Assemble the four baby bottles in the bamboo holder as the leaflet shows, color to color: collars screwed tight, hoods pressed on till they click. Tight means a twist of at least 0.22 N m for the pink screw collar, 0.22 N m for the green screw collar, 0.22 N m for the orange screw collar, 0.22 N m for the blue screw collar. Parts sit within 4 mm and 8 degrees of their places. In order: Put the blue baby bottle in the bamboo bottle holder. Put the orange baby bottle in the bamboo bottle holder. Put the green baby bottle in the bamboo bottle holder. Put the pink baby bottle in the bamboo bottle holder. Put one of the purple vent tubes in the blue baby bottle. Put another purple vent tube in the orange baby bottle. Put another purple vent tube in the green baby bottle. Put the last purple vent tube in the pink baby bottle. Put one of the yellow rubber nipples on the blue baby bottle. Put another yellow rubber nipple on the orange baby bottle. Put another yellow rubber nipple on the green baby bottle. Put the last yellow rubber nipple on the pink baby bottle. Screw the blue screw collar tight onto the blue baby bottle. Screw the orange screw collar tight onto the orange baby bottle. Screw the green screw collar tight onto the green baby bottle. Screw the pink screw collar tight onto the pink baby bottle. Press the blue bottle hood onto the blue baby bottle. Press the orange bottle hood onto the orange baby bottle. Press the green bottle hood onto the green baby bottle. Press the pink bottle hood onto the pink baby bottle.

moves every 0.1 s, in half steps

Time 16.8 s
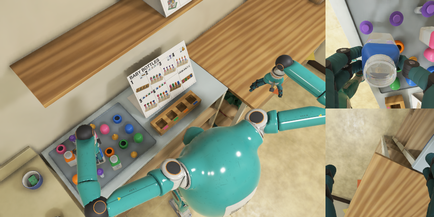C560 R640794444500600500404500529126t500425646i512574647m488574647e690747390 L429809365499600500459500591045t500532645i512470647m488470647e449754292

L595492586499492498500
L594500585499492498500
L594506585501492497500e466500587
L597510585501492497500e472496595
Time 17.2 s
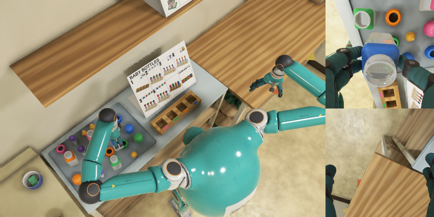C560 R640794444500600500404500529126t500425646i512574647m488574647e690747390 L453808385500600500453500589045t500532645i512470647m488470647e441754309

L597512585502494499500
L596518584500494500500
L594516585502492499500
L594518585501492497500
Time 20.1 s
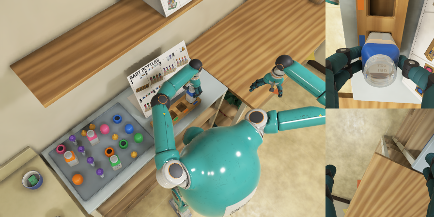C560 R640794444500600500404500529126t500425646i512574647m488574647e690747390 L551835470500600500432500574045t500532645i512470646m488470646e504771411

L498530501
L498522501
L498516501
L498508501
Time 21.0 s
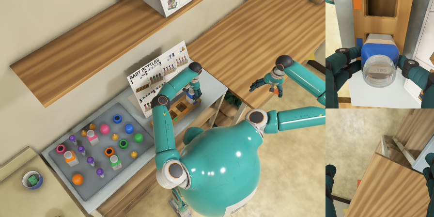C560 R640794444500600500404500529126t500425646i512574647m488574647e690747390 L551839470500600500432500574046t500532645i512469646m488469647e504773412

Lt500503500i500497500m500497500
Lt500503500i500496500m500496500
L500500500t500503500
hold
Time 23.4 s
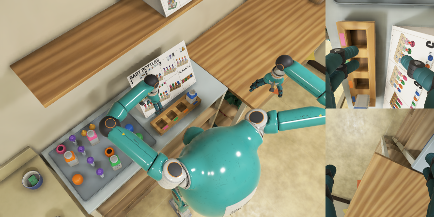C560 R640794444500600500404500529126t500425646i512574647m488574647e690747389 L492823436500600501435500576061t500540645i512462646m488462647e448761374

L394502437498504501500e453496407
L392502438e461494405
L392502438500502500500
L395504439500502500500
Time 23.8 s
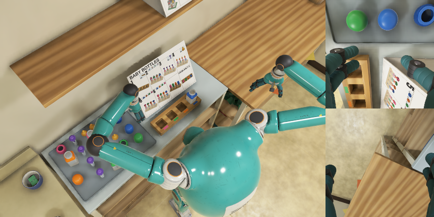C560 R640794444500600500404500529126t500425646i512574647m488574647e690747390 L468823423501600501437500578061t500540645i512462646m488462647e439761353

L394502437498502501500
L394502437498502501500
L394502437501502502500
L394502437501504502500
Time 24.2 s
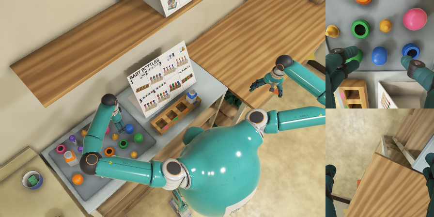C560 R640794444500600500404500529126t500425646i512574647m488574647e690747390 L445824410500600500438500579061t500540645i512462646m488462647e436761335

L397502438
L395502439498502501500e503494449
L395502439e505494457
L397502438501502502500e504498464
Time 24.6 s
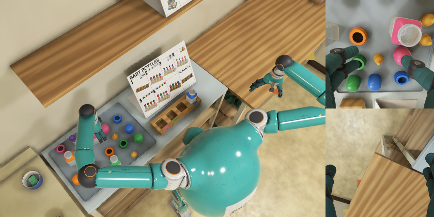C560 R640794444500600500404500529126t500425646i512574647m488574647e690747390 L421825397501600500440501580061t500540645i512462646m488462647e436761323

L393500435501504502500
L395504434
L397500438
L401502442501502502500
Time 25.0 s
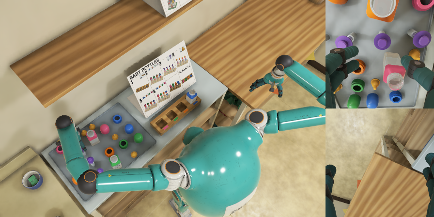C560 R640794444500600500404500529126t500425646i512574647m488574647e690747390 L398825383501600500441500581061t500540645i512462646m488462647e436762319

L414506449
L435510461498502501500
L456512475498502501500
L478512487
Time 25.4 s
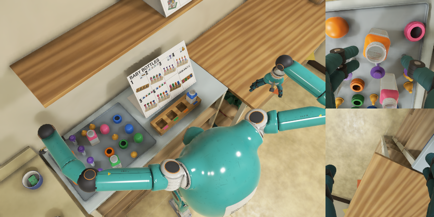C560 R640794444500600500404500529126t500425646i512574647m488574647e690747390 L383827374501600500443501582061t500540645i512462646m488462647e435765321

hold
hold
hold
hold
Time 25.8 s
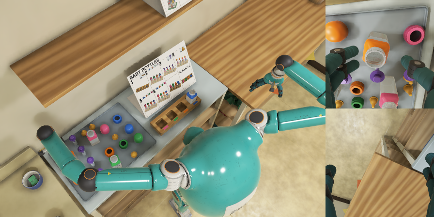C560 R640794444500600500404500529126t500425646i512574647m488574647e690747390 L382827374500600500443500582061t500540645i512462646m488462647e435765321

L507502501500510500500
L517508503500518500500
L519520502500520500500
L516534501500518500500
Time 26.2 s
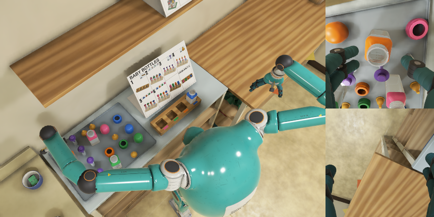C560 R640794444500600500404500529126t500425646i512574647m488574647e690747390 L384830374500600500452500588061t500540645i512462646m488462647e436765320

L511546499500510500500
L504550498500504500500
L500540500
L498526501
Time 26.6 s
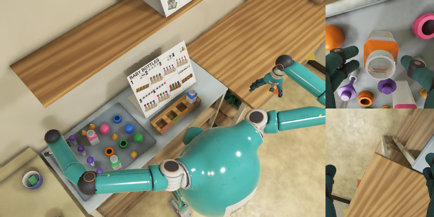C560 R640794444500600500404500529126t500425646i512574647m488574647e690747390 L386839374500600499457501590061t500540645i512462646m488462647e435768319

L500512500
hold
hold
Lt500496500i500504500m500504500
Lt500495500i500505500m500505500
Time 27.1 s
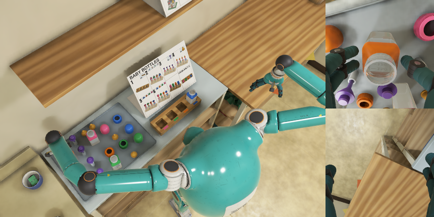C560 R640794444500600500404500529126t500425646i512574647m488574647e690747390 L386841374500600500456500590060t500540645i512462646m488462647e435769319

Li500505500m500505500
Lt500495500i500505500m500505500
Lt500496500i500505500m500505500
Lt500496500i500505500m500505500
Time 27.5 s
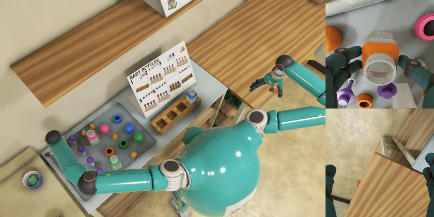C560 R640794444500600500404500529126t500425646i512574647m488574647e690747390 L386841374500600500456500590049t500534645i512468647m488468647e435769319

Lt500501500i500505500m500505500
Lt500497500i500502500m500502500
Lt500490499i500505499m500506499
Lt500483497i500509498m500509498
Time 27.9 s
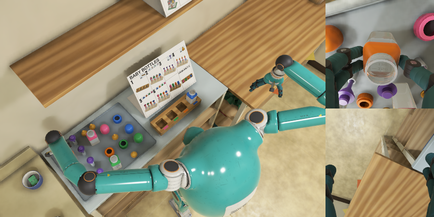C560 R640794444500600500404500529126t500425646i512574647m488574647e690747390 L386841374500600500456500590047t500534645i512470647m488470647e435769319

Lt500484496i500511497m500511497
Lt500483496i500513497m500513497
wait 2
L500484500
L501462502
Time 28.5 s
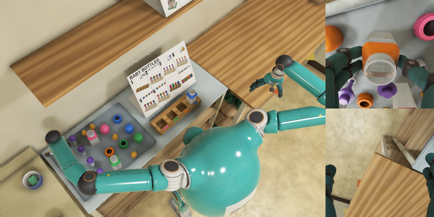C560 R640794444500600500404500529126t500425646i512574647m488574647e690747390 L386840374500600500456500590045t500532645i512470647m488470647e435768319

L504434503
L509412504
L519402511
L531402518500498500500e508464498
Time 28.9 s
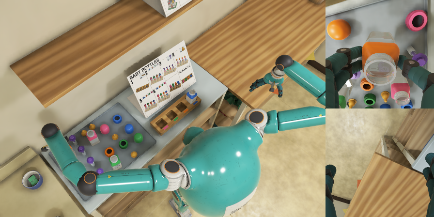C560 R640794444500600500404500529126t500425646i512574647m488574647e690747390 L388822375500600500456500590044t500532645i512470647m488470647e436763318

L551424530
L570448541499496498500
L586466551499494498500
L599474558500494500500
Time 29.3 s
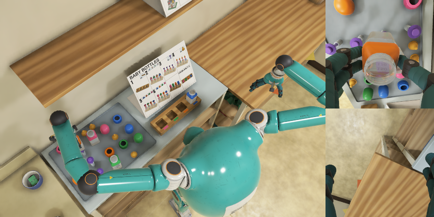C560 R640794444500600500404501529126t500425646i512574647m488574647e690747390 L403809383500600500453500588044t500532645i512470647m488470647e438758317

L605484561500494500500
L605494561501494497500
L605502561501494497500
L605506561499494498500e498490544
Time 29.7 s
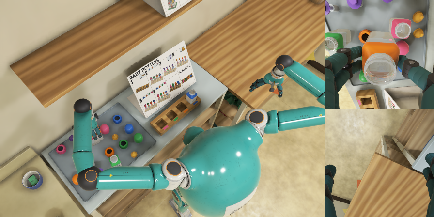C560 R640794444500600500404500529126t500425646i512574647m488574647e690747390 L426807396499600500449499586044t500532645i512470647m488470647e437757322

L606510563499494498500e498492553
L606514563499494498500
L607516560499494498500
L604516559502494499500
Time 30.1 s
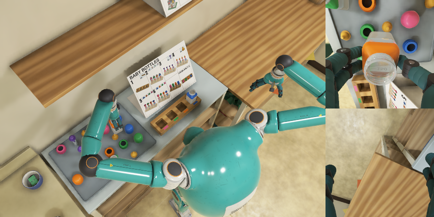C560 R640794444500600500404500529126t500425646i512574647m488574647e690747390 L450810409500600499446500584044t500532645i512470647m488470647e437756335

L604514559502494499500
L605514561499494498500
L608516562499494498500e522496592
L605516561502494499500
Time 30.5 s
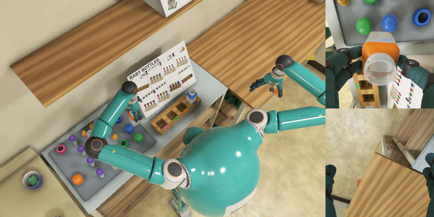C560 R640794444500600500404500529126t500425646i512574647m488574647e690747390 L470813420500600499442500582044t500532645i512470647m488470647e440756355

L604514559502494499500
L606514559500494500500
L607516560499494498500
L607514560501494497500
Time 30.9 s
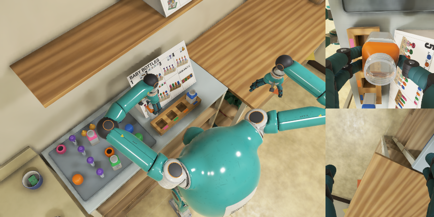C560 R640794444500600500404500529126t500425646i512574647m488574647e690747389 L494816433499600500439500579044t500532645i512470647m488470647e450757376

L606514559502494499500
L606514559500494500500
L604514559500494500500
L603518558502494499500
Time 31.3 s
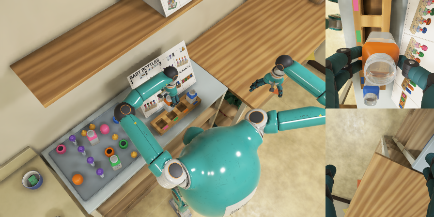C560 R640794444500600500404501529126t500425646i512574647m488574647e690747390 L520820448500600499434500576044t500532645i512470647m488470647e467759394

L587522548502496499500
L568526537500496500500
L540530522
L518530509
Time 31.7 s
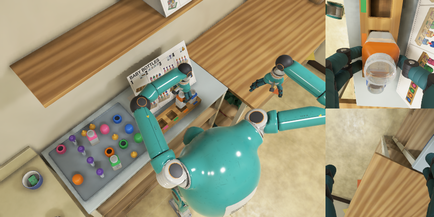C560 R640794444500600500404500529126t500425646i512574647m488574647e690747390 L535826456499600499432500574044t500532645i512470647m488470647e482762404

L504520503
L498506501502500499500
hold
hold
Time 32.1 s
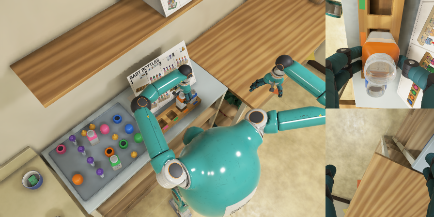C560 R640794444500600500404500529126t500425646i512574647m488574647e690747389 L536828456500600500432500574044t500532645i512470647m488470647e482764404

L499512498
L498524496
L499534498
L500538500
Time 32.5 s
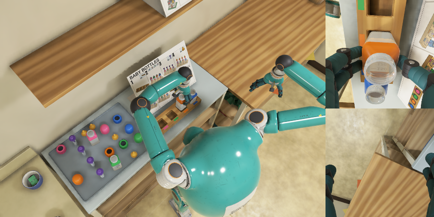C560 R640794444500600500404500529126t500425646i512574647m488574647e690747390 L535833456500600500432500574044t500532645i512470647m488470647e481766404

L500538500
L498532501
L498522501
L498514501
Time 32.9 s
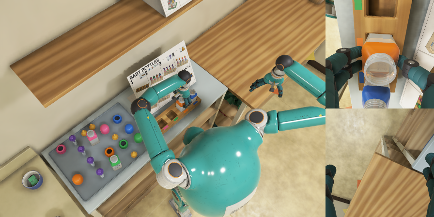C560 R640794444500600500404500529126t500425646i512574647m488574647e690747389 L536839456500600500432501574044t500531645i512470647m488470647e481770405

hold
L499508503
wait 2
L498502501t500488497i500510498m500511498
L498498501t500496499i500504499m500504499
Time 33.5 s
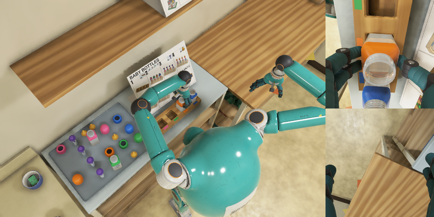C560 R640794444500600500404500529126t500425646i512574647m488574647e690747390 L536839456500600500432500574044t500531645i512469647m488469647e481770405

Lt500501500i500499500m500499500
Lt500502500i500498500m500498500
Lt500503500i500497500m500497500
Lt500504500i500496500m500496500
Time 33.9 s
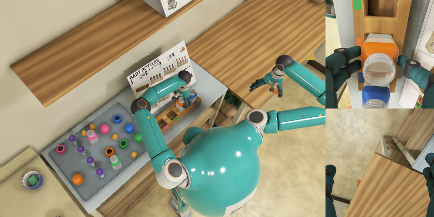C560 R640794444500600500404500529126t500425646i512574647m488574647e690747389 L536839456500600500432500574050t500534645i512466647m488466647e481770405

Lt500504500i500496500m500496500
Lm500498500
Li500499500
L500494500
L500480500
